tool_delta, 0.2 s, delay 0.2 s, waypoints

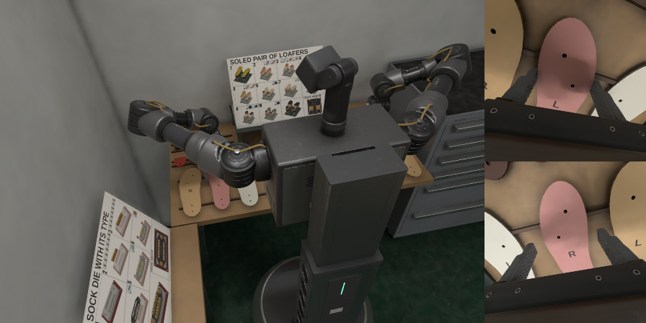R 473 1002 1096, 0 100 0, 99 0 16, 97. L -182 1034 987, 0 100 0, 96 0 28, 84. Base. Camera 1057, -5 70 72, 100 7 0

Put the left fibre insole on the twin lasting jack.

R500500500 L499512471500500500491 B500500499
